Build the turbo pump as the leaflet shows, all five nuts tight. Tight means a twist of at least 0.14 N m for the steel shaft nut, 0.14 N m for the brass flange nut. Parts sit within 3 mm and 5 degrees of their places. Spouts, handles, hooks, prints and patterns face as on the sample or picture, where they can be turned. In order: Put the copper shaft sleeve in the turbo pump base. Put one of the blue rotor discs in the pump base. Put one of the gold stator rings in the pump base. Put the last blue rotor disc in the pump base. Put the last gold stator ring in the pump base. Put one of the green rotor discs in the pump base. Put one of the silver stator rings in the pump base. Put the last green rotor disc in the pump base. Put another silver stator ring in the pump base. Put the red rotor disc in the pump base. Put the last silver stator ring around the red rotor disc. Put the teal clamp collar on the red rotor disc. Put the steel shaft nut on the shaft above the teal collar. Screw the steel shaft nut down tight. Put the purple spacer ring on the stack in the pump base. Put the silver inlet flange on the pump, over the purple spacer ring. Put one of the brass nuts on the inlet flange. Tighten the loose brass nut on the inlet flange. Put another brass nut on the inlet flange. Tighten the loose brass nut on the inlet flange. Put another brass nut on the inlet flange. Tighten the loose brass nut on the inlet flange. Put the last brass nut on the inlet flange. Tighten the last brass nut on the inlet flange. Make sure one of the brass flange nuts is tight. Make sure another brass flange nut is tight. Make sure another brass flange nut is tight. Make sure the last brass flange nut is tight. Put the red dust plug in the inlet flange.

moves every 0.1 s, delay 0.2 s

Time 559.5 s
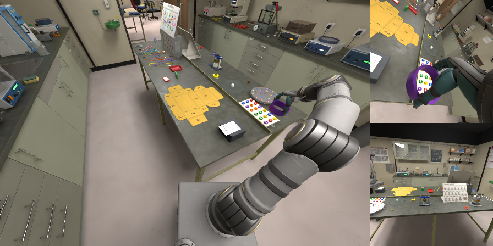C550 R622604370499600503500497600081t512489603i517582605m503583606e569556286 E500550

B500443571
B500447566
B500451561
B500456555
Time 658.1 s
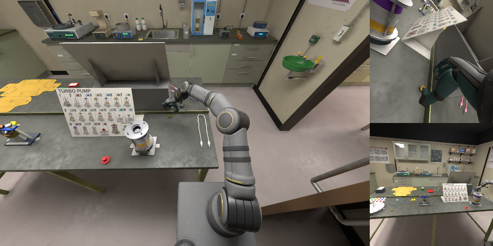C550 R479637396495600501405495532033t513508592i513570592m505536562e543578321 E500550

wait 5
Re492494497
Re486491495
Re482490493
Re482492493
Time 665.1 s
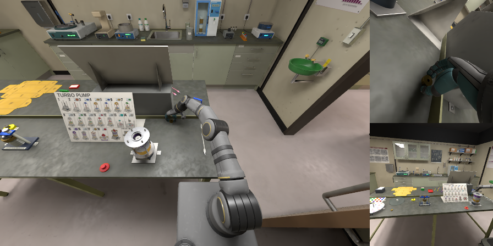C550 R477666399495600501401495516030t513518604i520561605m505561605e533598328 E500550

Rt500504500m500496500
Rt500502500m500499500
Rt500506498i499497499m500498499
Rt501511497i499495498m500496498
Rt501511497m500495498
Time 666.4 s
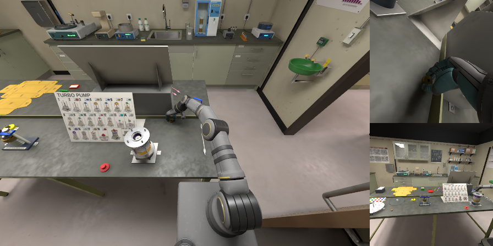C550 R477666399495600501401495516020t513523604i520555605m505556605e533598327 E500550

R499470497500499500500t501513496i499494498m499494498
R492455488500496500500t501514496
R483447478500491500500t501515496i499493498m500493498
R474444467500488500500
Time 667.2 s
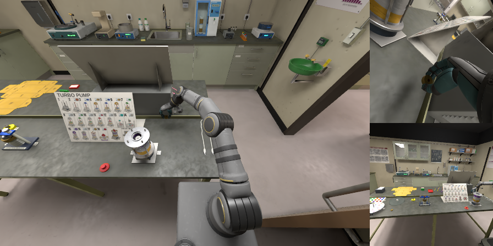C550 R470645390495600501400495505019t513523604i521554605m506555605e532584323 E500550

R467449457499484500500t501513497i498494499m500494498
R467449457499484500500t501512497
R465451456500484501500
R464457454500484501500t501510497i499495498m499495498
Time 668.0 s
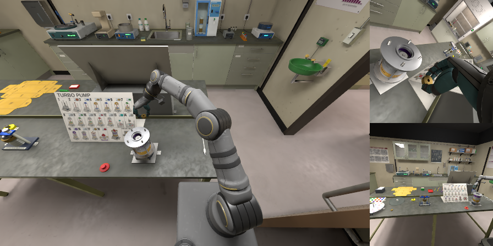C550 R447613361495600499405495468020t513522604i520555605m505555605e523571313 E500550

R482508476500493501500t500510498i499495499
R493512489
Rt501511497
Rt501511497
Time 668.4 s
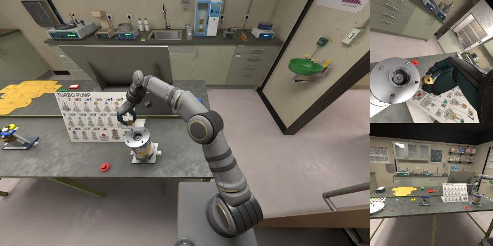C550 R436610348496600498411495455020t513522604i520555605m505555605e518570310 E500550

R501500500500500500500t501509498i499496499m500496499
Rt500507498m500497499
Rt500506499i499497499
Rt500505499i500497499m500497499
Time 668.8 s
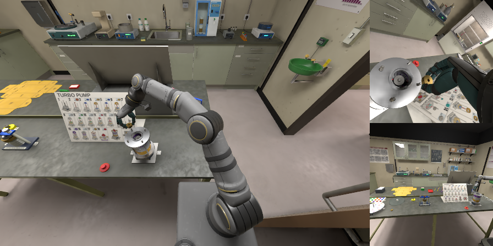C550 R435612346495600498411495454020t513522604i520555606m505555605e518570310 E500550

Rt500506499
Rt500508498i500496499
Rt501509498m500496499
Ri499495499
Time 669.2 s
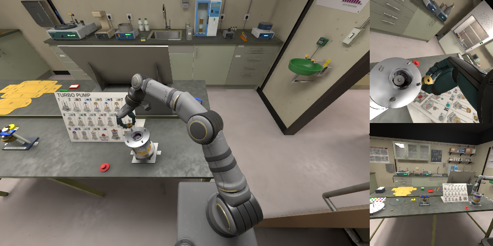C550 R435612346495600498411495454021t513522605i520555605m505555605e518570310 E500550

Rt501509498m500495499
R501502500
R501506500
R501509500t501507499i499497499m500497499
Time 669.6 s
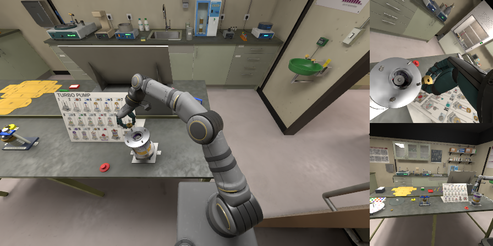C550 R435612346495600498411495454020t513522604i520554605m505555605e518570310 E500550

R501508500t500505499m500498499
R501507500t500504499i500498499
R501506500t500504499
R501505500
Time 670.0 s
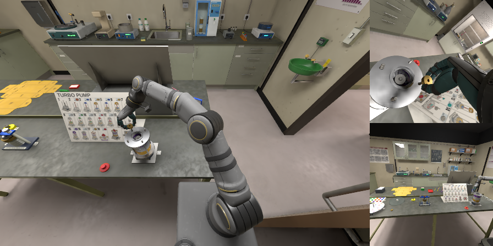C550 R435615346495600498411495454021t513521605i520555605m505555605e518570310 E500550

R501505500t501508499i499497500m500497499
Rt501512497i499495499m500495498
R501502500t501512497
Rt500509498
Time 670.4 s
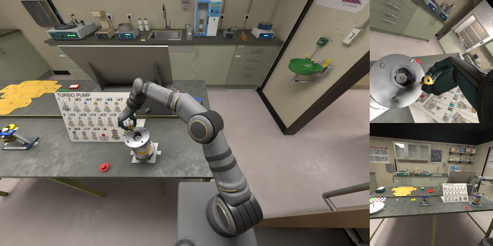C550 R435617346495600498411495454021t513521605i520555605m505555605e518571311 E500550

Rt500507499i499496499m500497499
Rt500505499i499497499
Rt500504499i500498499m500498499
R501500500t500503499
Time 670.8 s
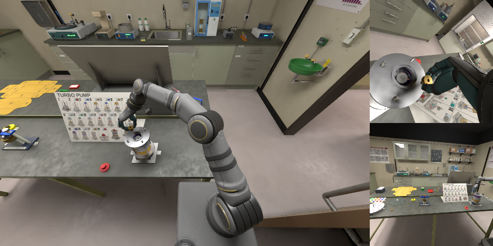C550 R435618346495600498411495454020t513522605i520554605m506555605e518571311 E500550

R501503500i500499500m500499500
R501507500t500507499i499498500m500497499
Rt501511497i499496499m499495498
R501504500t501513497i499494499m499494498
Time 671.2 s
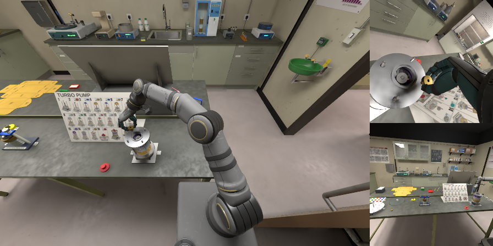C550 R435618346495600498411495454022t513521605i521555605m506555605e518571311 E500550

Rt500511497
Rt500510498
Rt500509498i499496499m500496499
Rt500507499i499497499m500497499
R501500501500508500500t500505499i500498499m500498499
R501500501500524500500t500504499
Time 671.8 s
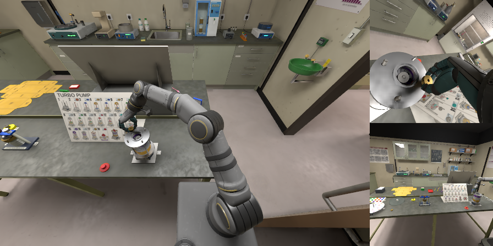C550 R435620346495600498411495454020t513522604i520554606m505555605e518571311 E500550

R501500500500543500500i500499500m500499500
R501501500500560499500t500506499i499498500m500498500
R502501500500567499500t500510498i499496499m500496499
R502501500500567500500t501512497
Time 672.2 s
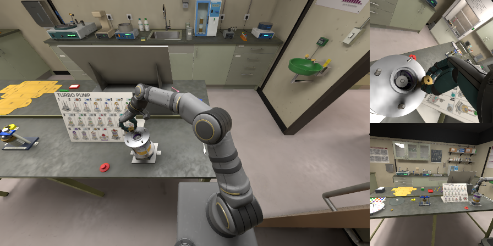C550 R435620346495600499402495482021t513521605i521554606m505555605e521565307 E500550

R502501500501563501500t501509498
R501500501501561501500t501507499m500496499
R501500501501559500500
R500500501501562500500t501508498m500494498
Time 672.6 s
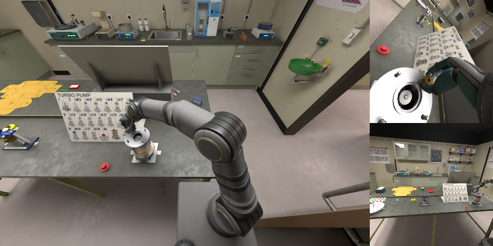C550 R435620346497600502416496554020t512523604i520555605m505556605e521553290 E500550

R501500501501567500500t501507499m500495499
R501500502502573499500t501506499i499496499m500496499
R501499502502577499500
R501499501502574498500t501505499i499497499m500497499
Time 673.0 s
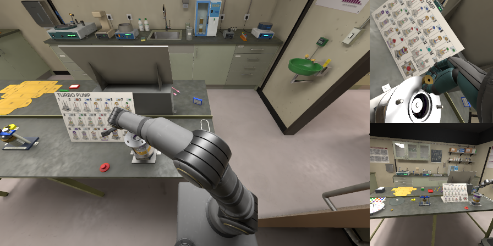C550 R435620346498600503471497596020t512522604i520555605m505556605e511554278 E500550

R501499501502564499500t501505499i500499500m500498499
R501500500501551499500t501504499m500499499
R501501499500533499500
R501501499500518499500
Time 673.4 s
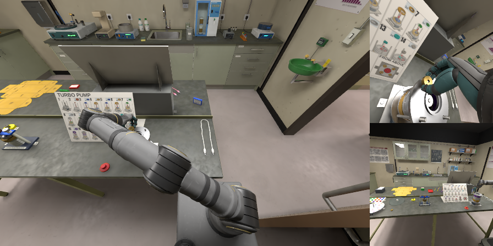C550 R435619347502600504549495587021t512520605i520554605m505555605e493569279 E500550

Rt502505499
Rt502508499i499497499m500497499
Rt502509498i499496499m500495499
R502500500t502510498
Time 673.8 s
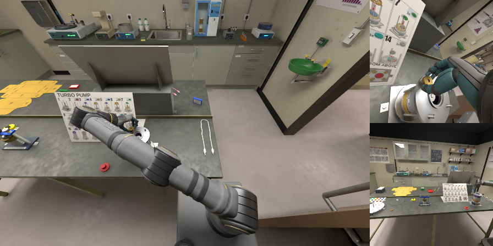C550 R435620347503600504567495574021t512521604i520554606m505556605e487582285 E500550

Rt502508498
Rt501507499i499497499m500496499
Rt500505499m500497499
Rt500503499i500499499m500499499
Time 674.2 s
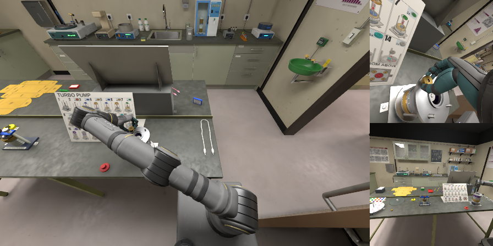C550 R435620347503600504567495574020t513522605i520554605m505555605e487582285 E500550

Rt500501500i501500500m500499500
Rt500499500i500501500m500501500
Rt500499500i500502500m500502500
Rt500498500i500502500m500503500
Rt500497500i500503500m500503500
Rt500495500i500507500m500505500
Rt500497500
Ri500504500
hold
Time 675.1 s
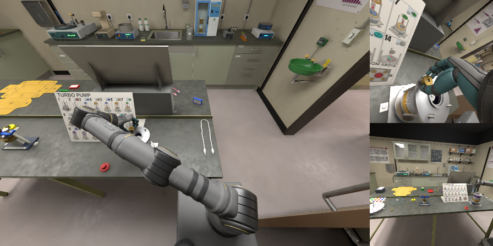C550 R435620346503600504567495574029t513518605i520559605m506560605e487582285 E500550

R501499500500499500500
R501498500
R501497500500497500500
R501496501500494500500
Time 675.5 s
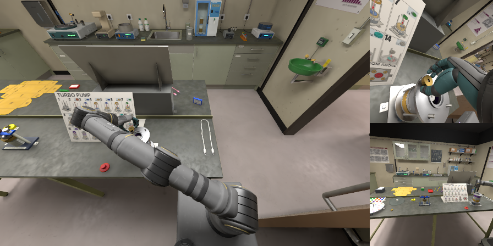C550 R435620346503600504567495574034t513516605i521563605m506562605e487582285 E500550

R501496501500486500500
R502497501500474500500
R502498500500458500500
R502499500499443500500
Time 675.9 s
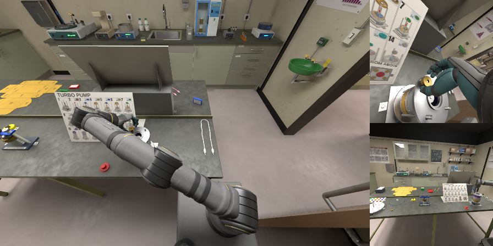C550 R435619347503600504559495580034t513516605i521563605m506562605e488579283 E500550

R502500499499432500500
R502501499499427500500
R502501499500427501500
R502500499500432501500
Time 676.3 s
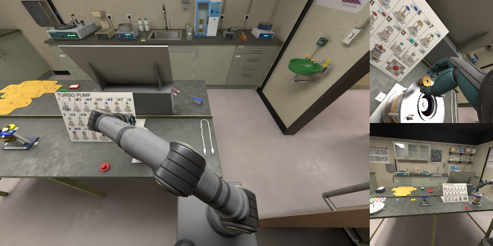C550 R435619347501600504500496600034t513516605i521563605m506562605e500561276 E500550

R502499501500436501500
R502499502500440501500
R501498503500440501500
R500498503499438502500
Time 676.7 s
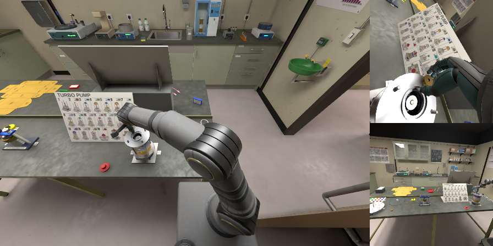C550 R435619346498600503430497571034t513516605i521563605m506562605e516552281 E500550

R500497503498433502500
R500497503498432503500e499539556
R501499503498437503500
R502501502498451502500
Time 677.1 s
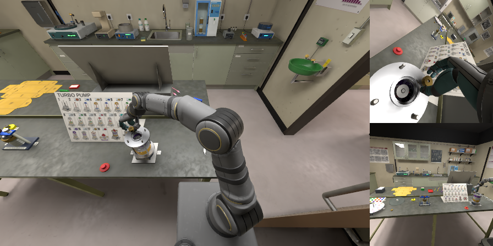C550 R435619346498600502400497507034t513516605i521563605m506562605e522556296 E500550

R502502501499471501500
R503501501499487500500
R502500500
hold
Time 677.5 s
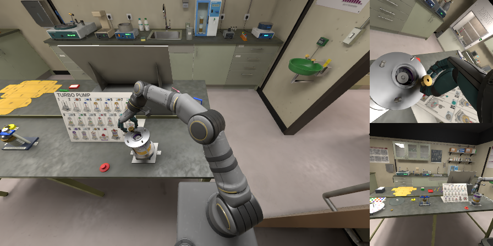C550 R435620346496600498410495456034t513516605i520563605m506562605e518569309 E500550

hold
Rt500504500i499498500m500498500
Rt500506500i499495500m500495500
Rt499506500i500495500m500495500
Ri500495500m500495500
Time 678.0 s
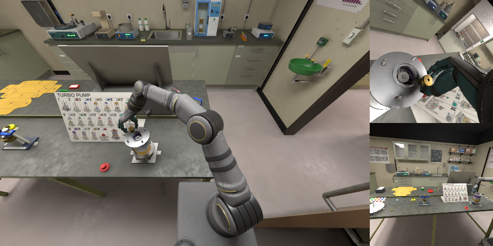C550 R435620346496600498411495455033t513517605i520562605m506562605e518570310 E500550

Rt500504499i500499499m500499499
Rt501509498i499497499m500497499
Rt501512497i499496499m500496498
hold
Rt501512497i500494499m499495499
R501499500500501500500t501513497
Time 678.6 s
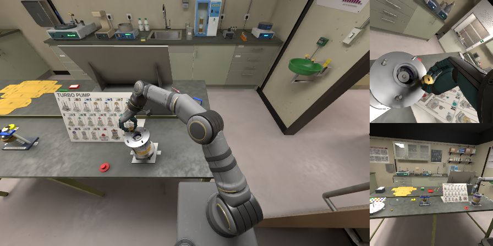C550 R435620346496600498411495455020t513523604i520556605m506556604e518570310 E500550

R501499500500502500500m500495499
R501499500500504500500t501514496m500495498
R501500500500508501500t501512497
R500500499500520501500t501510497i499496499m500496498
R501500499500534500500m500497499
R500500499500550499500t501509498
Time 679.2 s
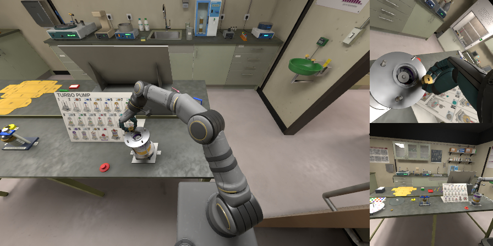C550 R435620346496600498409495459020t512523604i520556605m505555605e518569309 E500550

R501500499500562499500t501512497
R501501499501567500500t502514497i499495499m500496499
R501501500501566501500t502514496
R501500500501562501500t503513496m500495498
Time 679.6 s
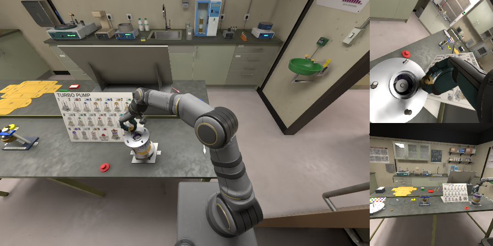C550 R435620346496600500400496505020t512523604i520556605m505555605e522558299 E500550

R500500500500560501500t503512497
R500500501501561500500
R499500501501565500500t503512497i499494498
R500499502502570499500t503513496i499493498m499494498
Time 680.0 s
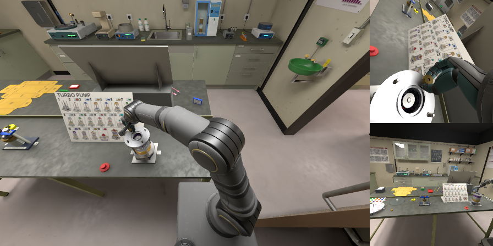C550 R435620346497600502429496570019t512524604i520556605m506556605e517552283 E500550

R500499502502574499500
R500499502503575499500t503516495m500494498
R500499502502568499500
R500500501502557499500
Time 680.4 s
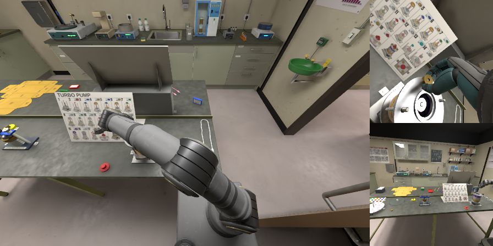C550 R435620347500600503497497600020t512523604i519556605m505555604e503558276 E500550

R501500501501539499500
R501500501500522499500
Rt504515496i500495499m500495498
hold
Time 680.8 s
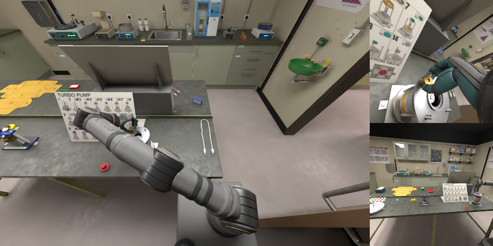C550 R435620347503600504561495579020t511523604i519555605m505555604e488578282 E500550

Rt504514496
Ri499495499
Rt503509498i499497499m500497499
R502500501501499500500t501502500i500499500m500499500
